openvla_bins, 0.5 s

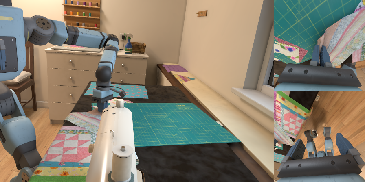R -374 -58 496, -8 95 29, -66 17 -73, 94. L -167 88 1046, -7 96 28, -47 22 -85, 7. Camera 447, 8 -95 -29

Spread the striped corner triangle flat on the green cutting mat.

128 128 128 128 128 128 255 202 128 146 128 186 141 11
